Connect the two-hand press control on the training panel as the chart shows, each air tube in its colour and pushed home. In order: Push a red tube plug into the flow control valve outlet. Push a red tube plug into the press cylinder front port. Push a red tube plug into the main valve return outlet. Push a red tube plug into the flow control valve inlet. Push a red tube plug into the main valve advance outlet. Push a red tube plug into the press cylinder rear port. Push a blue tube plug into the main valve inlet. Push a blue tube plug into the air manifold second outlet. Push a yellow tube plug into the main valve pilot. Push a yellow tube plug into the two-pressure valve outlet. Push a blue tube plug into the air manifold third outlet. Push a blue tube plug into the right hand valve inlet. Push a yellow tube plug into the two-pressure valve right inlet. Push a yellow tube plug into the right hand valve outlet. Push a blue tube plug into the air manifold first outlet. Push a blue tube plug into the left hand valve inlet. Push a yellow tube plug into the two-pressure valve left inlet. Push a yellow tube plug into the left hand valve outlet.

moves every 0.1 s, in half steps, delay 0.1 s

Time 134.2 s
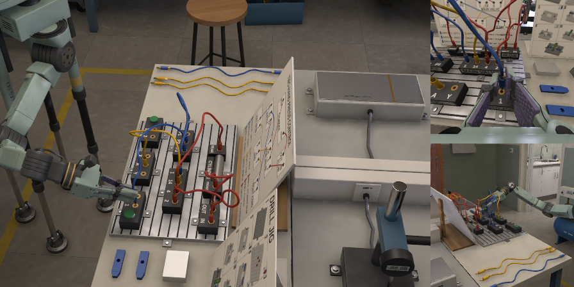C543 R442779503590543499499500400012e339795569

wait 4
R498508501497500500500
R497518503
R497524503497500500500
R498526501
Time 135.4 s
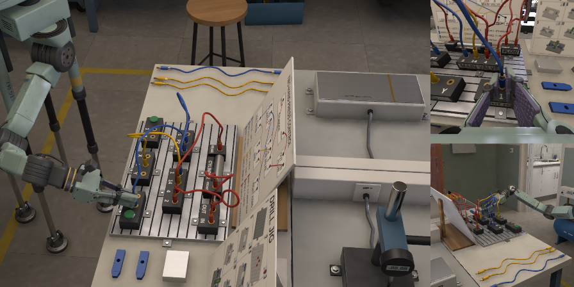C543 R441785504591541498499498400012e338800571

R502510499
R500504500
R500502500
hold
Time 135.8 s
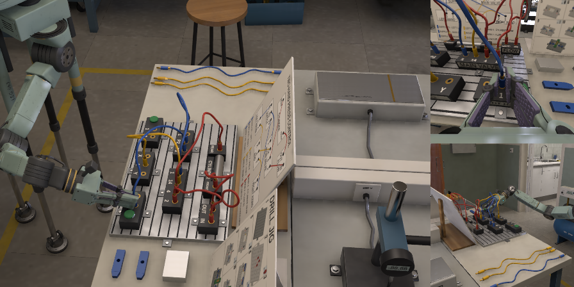C543 R441786504591542498499498400012e338800571

hold
R500502500501500502510
R500502500501500502508
hold
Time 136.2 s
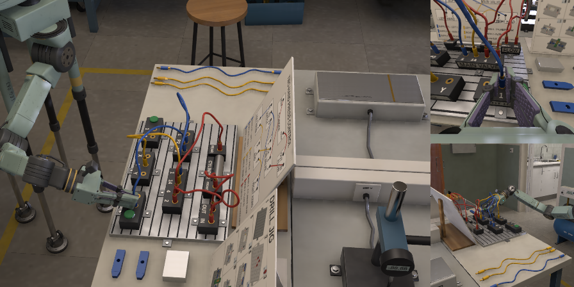C543 R441786504591542498499498400013e338799570

hold
hold
hold
R497498500
R490492500
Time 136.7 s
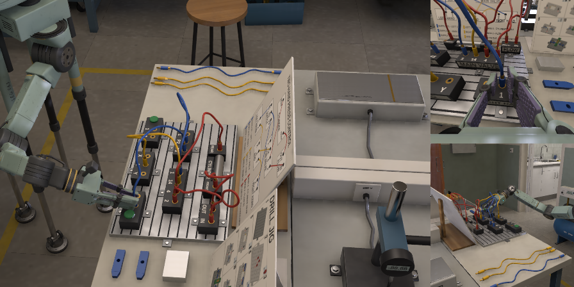C543 R441786504590543498499499400020e338799570

R474482500
R454470501
R439460511500500503500
R433450526498500507500
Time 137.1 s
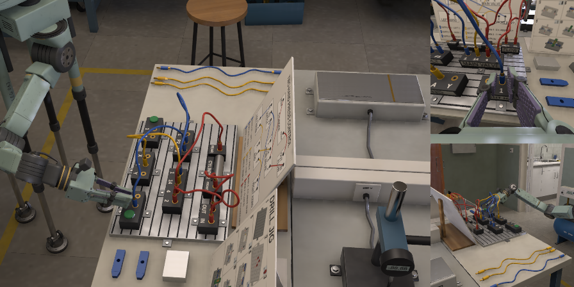C543 R434781504590543498498499400020e333797571

R444454551498500517500
R464466579500500528500e456466510
R488480603501500536500
R507490616502502540500
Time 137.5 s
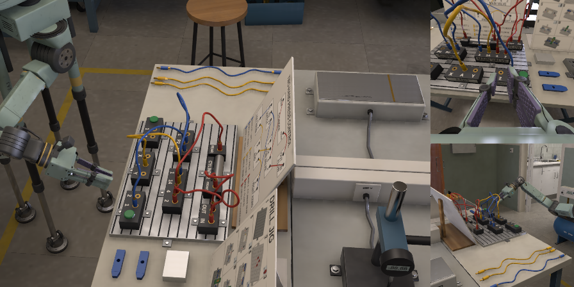C543 R424772517583556497498497400020e323790574

R517498623501502543500
R520500623501502543500
R522502622503502542500
R523504623503504542500
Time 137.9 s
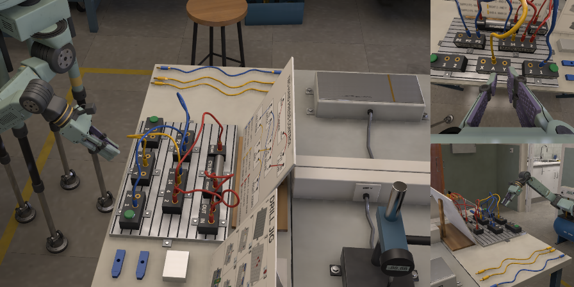C543 R427772543562578495496496400020e321774572

R524504625503504544500
R524504625503504544500
R525504622503504542500
R524504625504504540500
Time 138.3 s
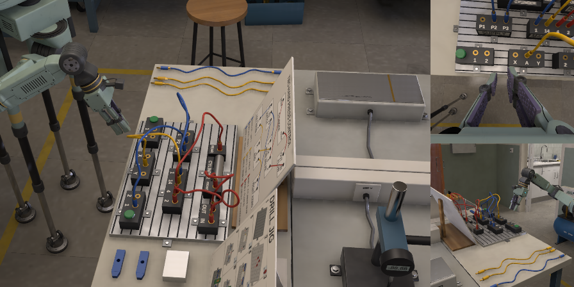C543 R432772570534594494493496400020e333753568

R522504622504504540500
R523504623504504543500
R523502620504504540500
R524502625505504537500
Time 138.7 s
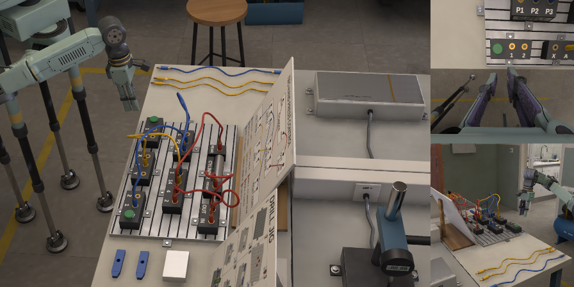C543 R437773596503600495491495401020e356733568

R523502620504504527500
R525502622504504517500e613476521
R525504622503504510500e610500518
R526510621503504503500e607508521
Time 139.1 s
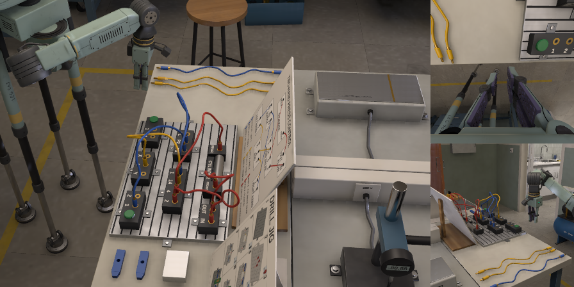C543 R442774623485599496488494401020e381726574

R525516616e604514526
R523522610502502499500e598512531
R519526590e585522528
R515522563e565528519
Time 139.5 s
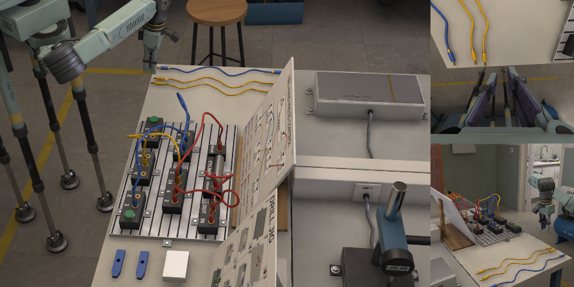C543 R446777647483599496486494401020e402728580

R509514534e534518511
R504506515
hold
hold
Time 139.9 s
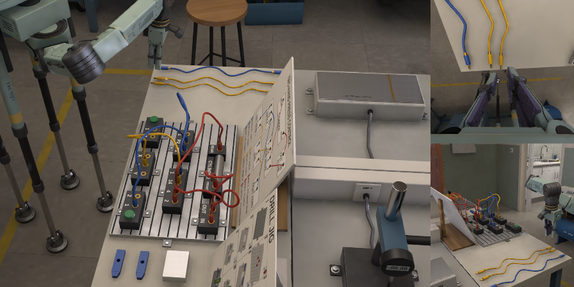C543 R448780654484599497486495401020e407730582

R500500500500500500500
R500500500
hold
hold
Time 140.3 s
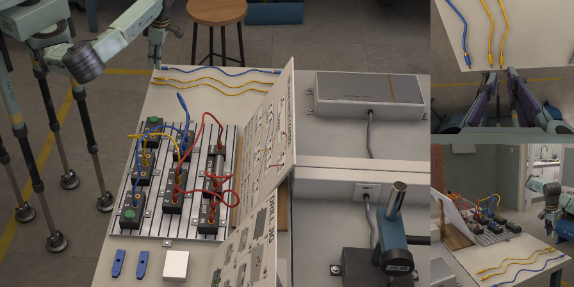C543 R448780654484599497486495401020e407730582

R506512498
R513526497500502500500
R519540498
R519552498
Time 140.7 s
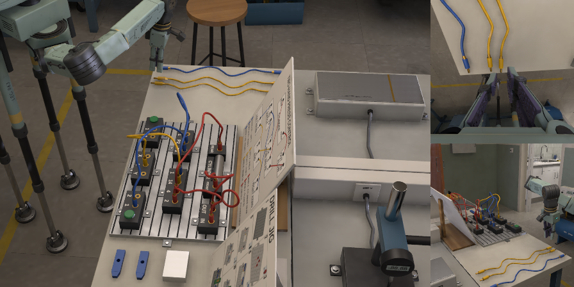C543 R450785653483599497485495401020e408733582

R515558496
R510556497
R506544498
R502532499
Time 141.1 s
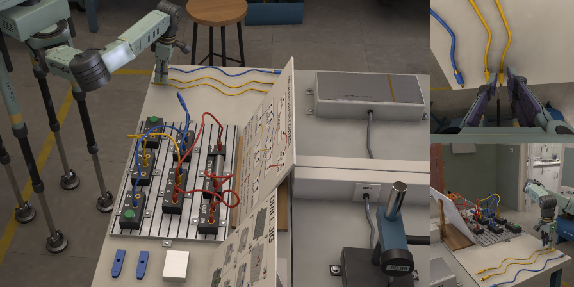C543 R453797653483599497486495401020e411738581

R499518498
R500510500
R500504500
hold
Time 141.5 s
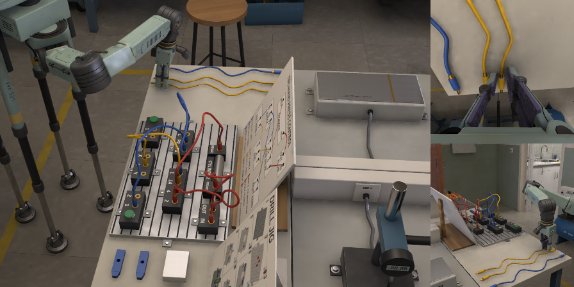C543 R453799653484599497485494401020e411739580

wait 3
R500502500500500500480
hold
hold
R501502502
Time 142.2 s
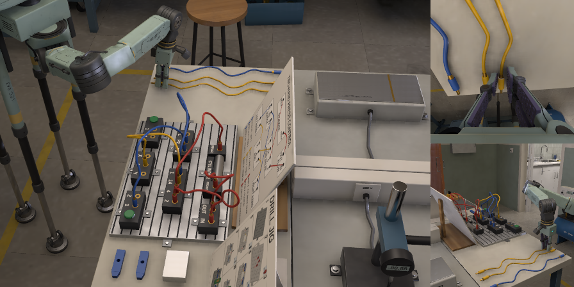C543 R453799652484599497485494401013e411738580

hold
hold
R500496500
R501486502
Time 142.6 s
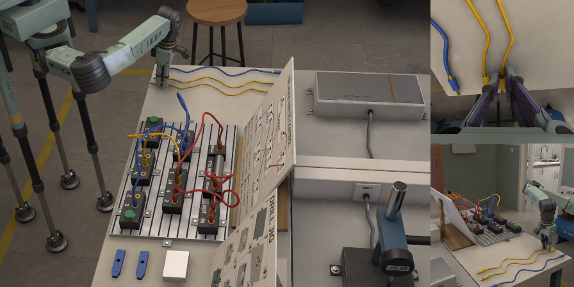C543 R453799652484599497485494401012e411738580

R499466496
R496444488
R490426472e470482488
R486420452501500502500e452482480
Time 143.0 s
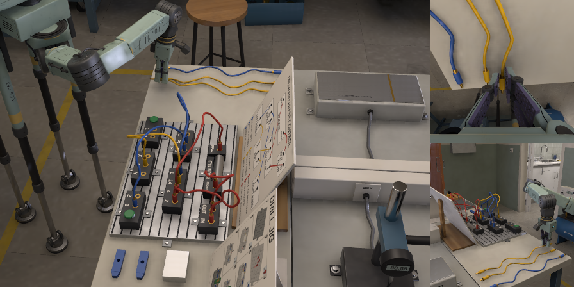C543 R452790651484599497485495401012e407735580

R480426428502498499500e435488471
R473438411499498493500
R471460398499498483500
R469478386496498470500
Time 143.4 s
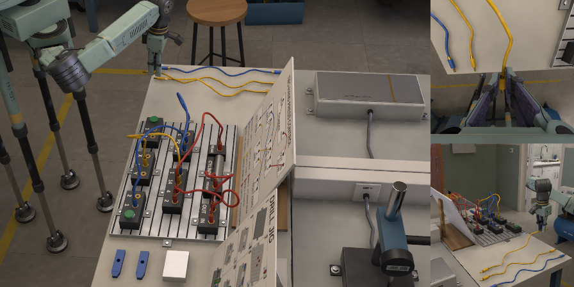C543 R448776634489599498486496401012e389734571

R467492380494498461500e337530458
R469496383493496454500e331544473
R470496385494496451500
R470496385494498448500
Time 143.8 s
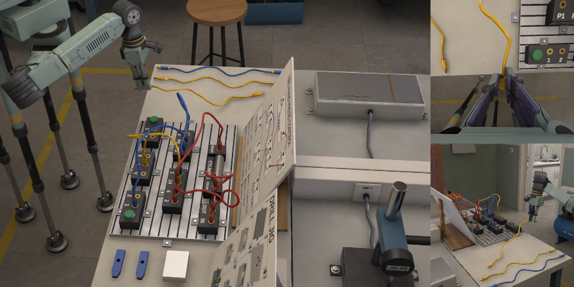C543 R441773609520598495488497401012e353747564

R469496383494498448500
R468494382494498448500
R468494379494498448500
R469496383494498448500
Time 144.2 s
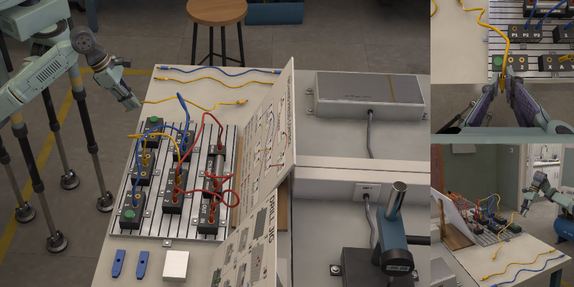C543 R434772583556582492489498401012e326778570

R468494379494500445500
R469492380494500445500
R476494385494498448500
R489494385495498447500
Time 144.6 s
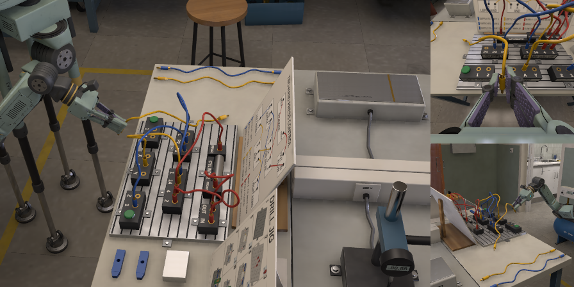C543 R427771557584553491490499401012e319809584

R511502396495500450500
R543514416497502458500
R568526444500502472500
R577536468500502484500
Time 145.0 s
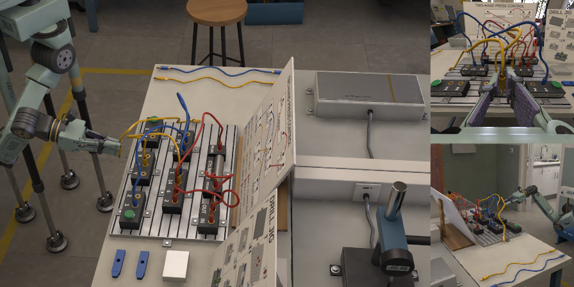C543 R432772536597522490490500400012e330824588

R564538487
R539528497500500497500
R520516502
hold
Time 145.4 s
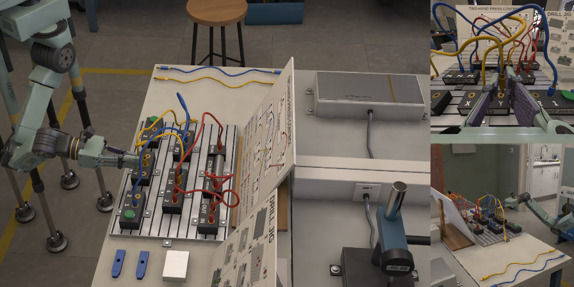C543 R443779533598517490490500401012e335828589

hold
hold
hold
R501500502
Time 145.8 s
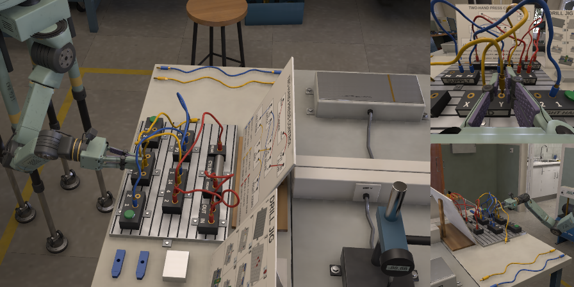C543 R443779533598517490490500401012e335828589

hold
hold
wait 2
R501508502
R501518502502500499500
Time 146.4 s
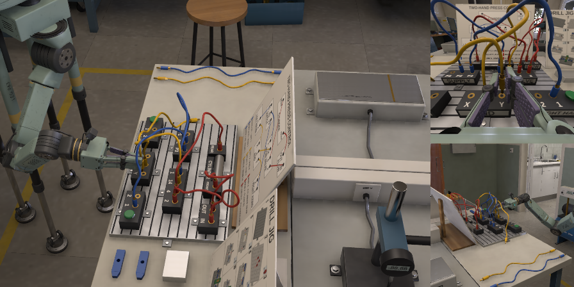C543 R443779533598517490490500401012e335828589

R501524502
R502526499
R502528499
R504534499
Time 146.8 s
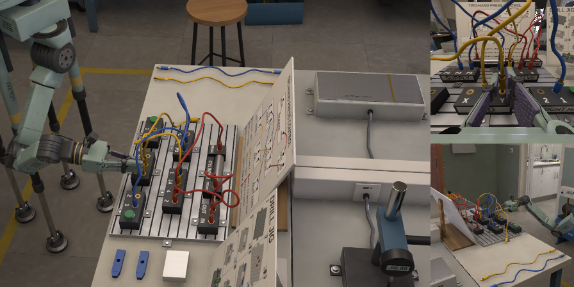C543 R443784534598516490490501401012e336832593

R504526499
hold
R502508499
R500504500
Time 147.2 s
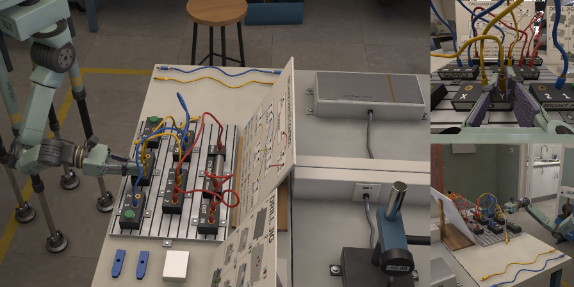C543 R443786534598515490490500401012e337833594

R500502500
hold
hold
R500502500501500502510
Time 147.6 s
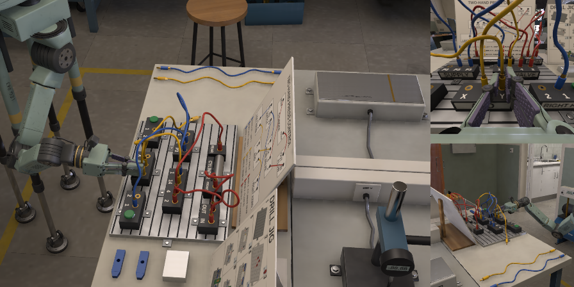C543 R443786534598516490490500401012e336832593

R500502500500500500508
R500500500500500500500
hold
R496496501
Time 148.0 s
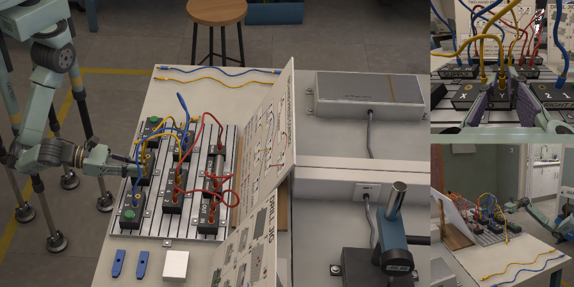C543 R443786534598516490490501401020e336832593

R490492500
R474482503
R455470505501500502500
R440458512500500510500
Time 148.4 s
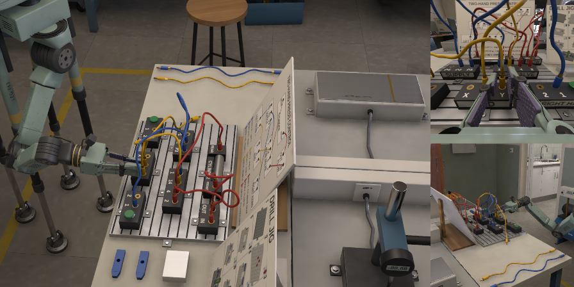C543 R439783534598516490490501401020e334831593

R438452525502502522500
R452454539505512535500
R479466553510526546500
R503478564515542550500
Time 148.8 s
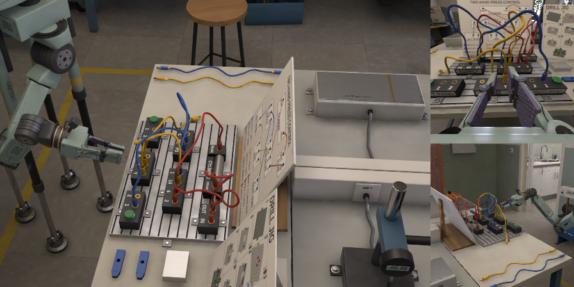C543 R428774541592536484483501402020e322815586

R521492563517554546500e493370431
R531496563520560540500
R536498563525562537500
R538498565528564534500
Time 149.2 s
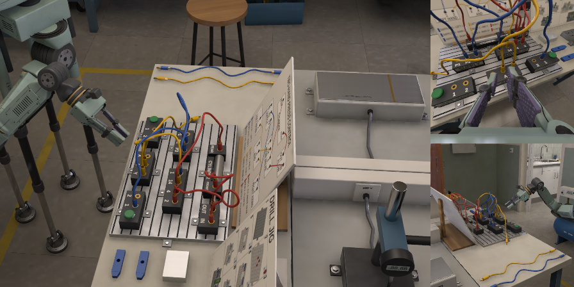C543 R433772554563566459445501417020e327784570

R541500562531564532500
R542500561534562526500e619354472
R545500564537562524500e597332501
R543500565539564520500e580334525
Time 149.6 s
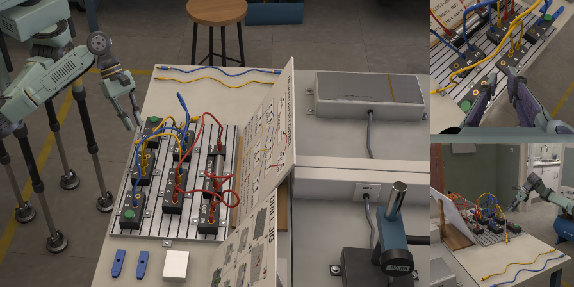C543 R441772568525587457412501452020e352750564

R545500564541564513500e580386528
R548502564545564505500e581446517
R549502563544562500500
R551502562542564497500
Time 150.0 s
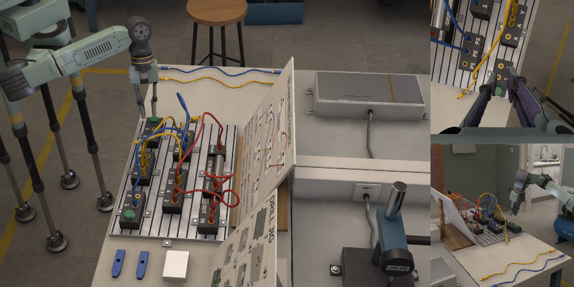C543 R451772582501598479400501498020e369734568

R558502561536568494500
R565504558525572493500
R571508553512574496500e560496513
R577512550505572496500e571498517
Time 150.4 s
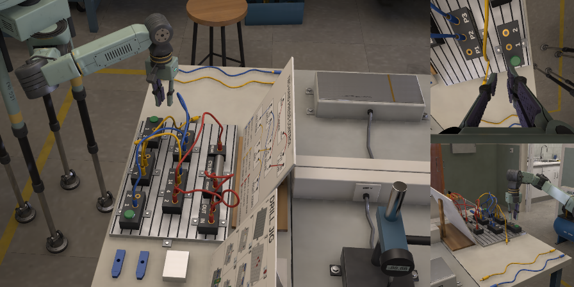C543 R464772595500600502413499549020e382733570

R581516545500564497500e571494524
R574518540500552497500
R554514531500532500500
R532510517499516498500
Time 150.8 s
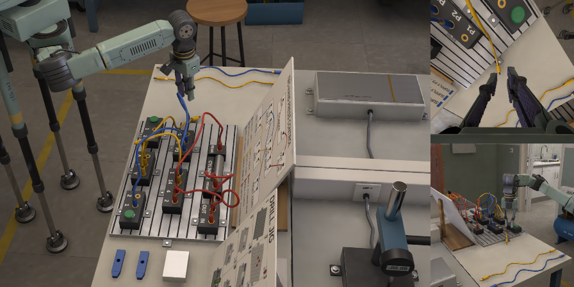C543 R480776605502600502441499581020e396731576

hold
R503500500
hold
R500500500
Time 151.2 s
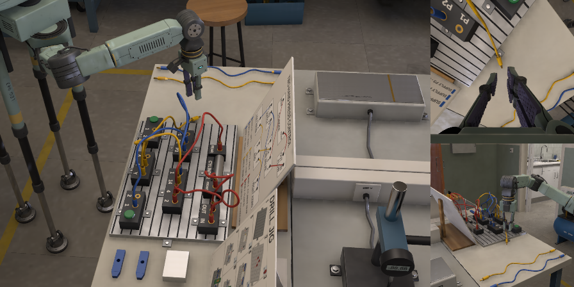C543 R483777606502600501445500583020e397731576

hold
hold
R496510495496490501512
R490524490488480502500
R483540485480470504500
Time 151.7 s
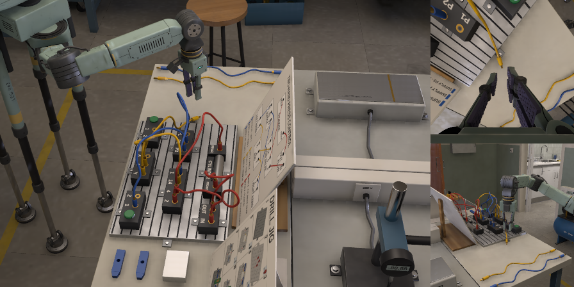C543 R482778605502600499441502580022e397731576

R480552482475464505500
R486558483480470504500
R491558486486478501500
R498550491
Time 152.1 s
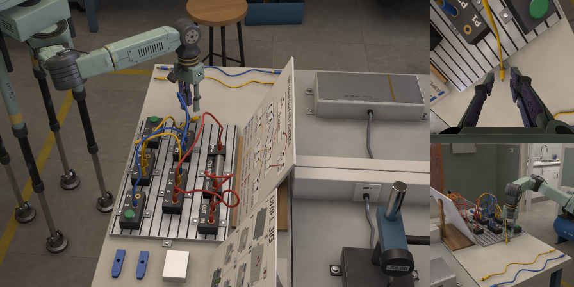C543 R479790602501599484424511564032e396733575

R502536496497498500500
R502522499
R500514500
hold
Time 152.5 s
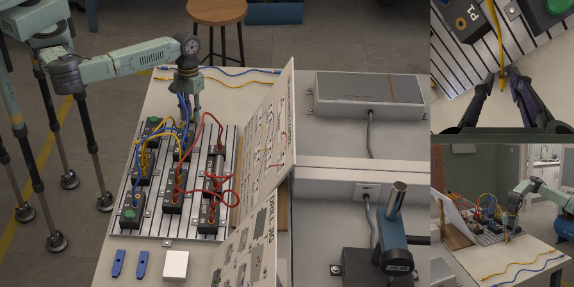C543 R479797601502598482422513561032e396736574

hold
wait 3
R500500500500500500468
hold
hold
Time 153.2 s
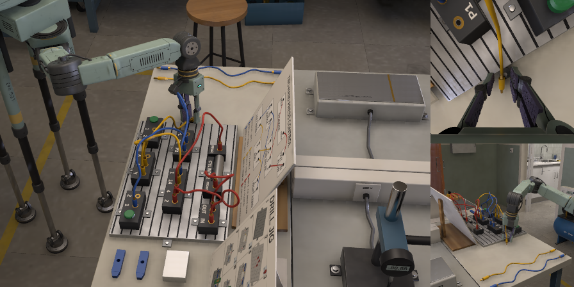C543 R479797601502598482422513561028e396736574

hold
hold
R502500499
hold
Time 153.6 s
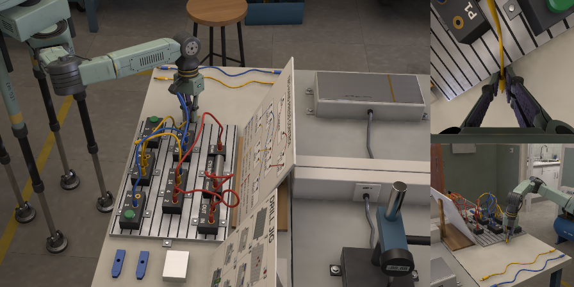C543 R479797601502598482422513561012e396736574

hold
R500494500
R498484501
R493468498500494500500
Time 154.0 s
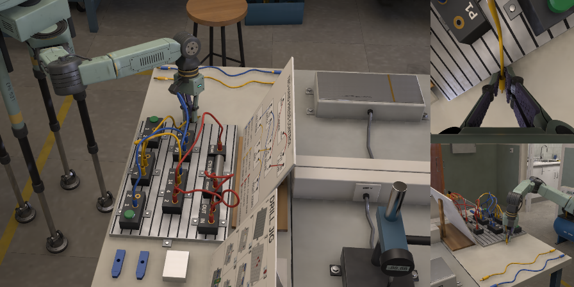C543 R479796601502598482422513561012e396735574

R485448491500484500500
R474432480501470502500e461486490
R458424465501452502500
R445434449498438504500
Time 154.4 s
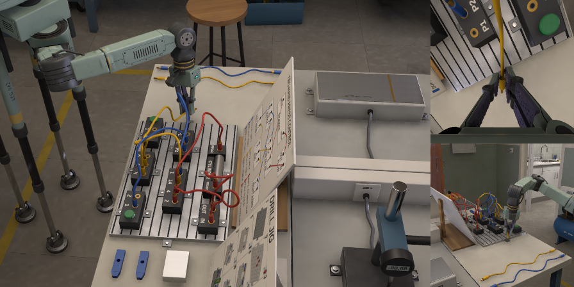C543 R475784598505598483413513547012e387732572

R433448436494432505500
R425464427485430504500
R421480422474432503500
R421492422467436501500e389528487
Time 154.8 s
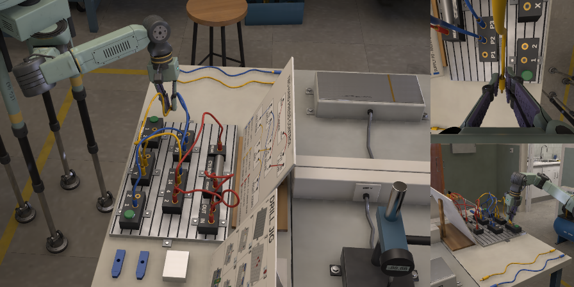C543 R460774584512597479401512498012e366734568

R423496421463438496500
R424496420463438489500
R425494421463438484500
R431494422465438479500
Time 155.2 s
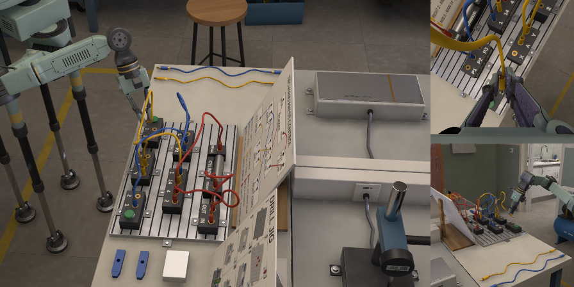C543 R443772567531588463414510450012e335746568

R436496415467436475500
R448496411472438472500
R456496405475436469500
R466494401479438465500
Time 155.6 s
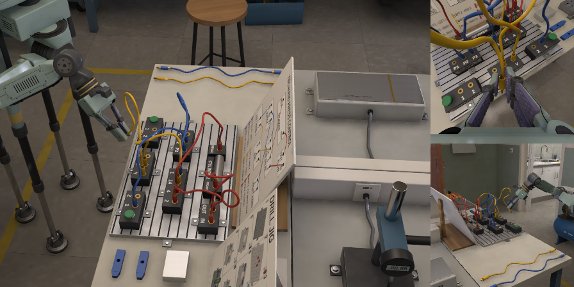C543 R430771548564570468449508414012e312777578

R473492398482440463500
R483494400484448461500
R493496397487460456500
R517506406490476459500
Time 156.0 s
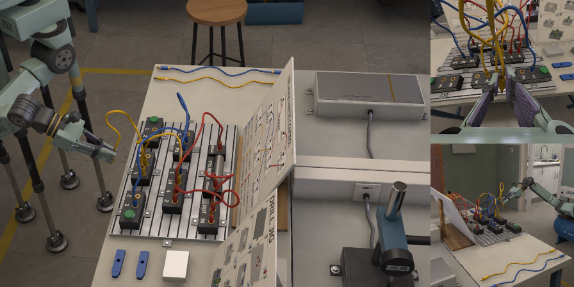C543 R425770526589545494490505401012e319798579

R546520426492490465500
R566530454493498475500
R572538480496502488500
R560534495497502497500
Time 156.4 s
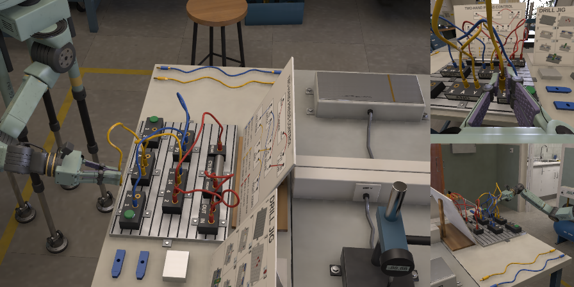C543 R435775512597523500500502400012e332807576

R537526501
R515514503
hold
R503500500
